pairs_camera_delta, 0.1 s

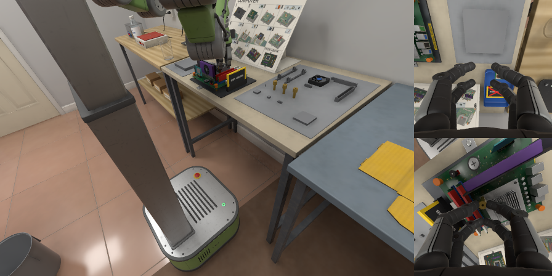R 75 -322 824, 13 74 66, -14 -65 75, 10, tips 18 -13 145, 18 13 146, -18 6 145, -18 -5 145. L -59 -560 995, 13 74 67, -56 -50 66, 28, tips 18 22 146, 18 -22 147, -18 -23 147, -18 22 146. Base. Camera 1193, -13 -74 -66

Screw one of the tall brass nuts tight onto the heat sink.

R: position x=+0 y=+2 z=-1 rotation rx=+0.5 ry=+3.3 rz=+3.0 grip=-2 thumb thumb_x=-1 thumb_y=-1 thumb_z=+0 index index_x=+0 index_y=+0 index_z=-1 middle middle_x=+0 middle_y=+1 middle_z=+0 ring ring_x=+0 ring_y=-1 ring_z=+0 | L: position x=+0 y=+0 z=+0 grip=-1 index index_x=+0 index_y=+1 index_z=+0 middle middle_x=+0 middle_y=+0 middle_z=+0 ring ring_x=+0 ring_y=+0 ring_z=+0 | base forward=+0 left=+0 turn_left=+0.0
